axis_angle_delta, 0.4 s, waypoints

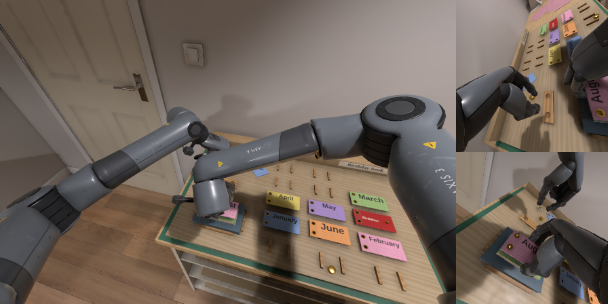R 466 40 73, -2 1 -100, 98 -22 -2, 53, tips 17 12 123, 27 82 125, 6 82 124, -13 42 56. L 602 44 122, 0 0 -100, -28 96 0, 7, tips 17 -29 123, 25 -63 125, 6 -44 75, -13 -40 67. Base. Camera 133 3 624, 73 2 -68, 3 -100 0

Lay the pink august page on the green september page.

right position: 0.0 0.0 -0.3; gripper: 3.9; thumb: 0.1 1.1 -0.1; index: 0.0 -0.7 0.0; middle: 0.0 -0.5 -0.1; ring: 0.0 0.0 0.0
left position: 0.0 0.0 0.0; gripper: 0.8; thumb: 0.0 0.1 0.0; index: 0.0 0.0 0.0; middle: 0.0 -0.1 -0.1; ring: 0.0 0.0 0.0
base: 0.0 0.0 0.0
